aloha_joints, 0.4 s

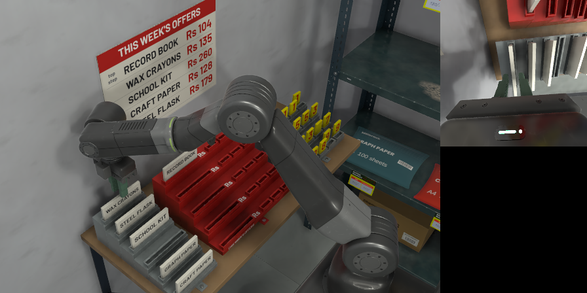R joints -27 48 57 0 75 -62, 646 224 170, 0 0 -100, -100 2 0, 22. Torso joints 433. Base. Camera -133 760 1129, 48 -58 -67, -77 -64 0
[-0.469, 0.844, 0.988, -0.002, 1.311, -1.079, 0.20, 0.433, 0.000, 0.000, 0.000]

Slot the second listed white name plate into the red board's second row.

[-0.467, 0.867, 1.014, -0.002, 1.264, -1.090, 0.20, 0.433, 0.000, 0.000, 0.000]
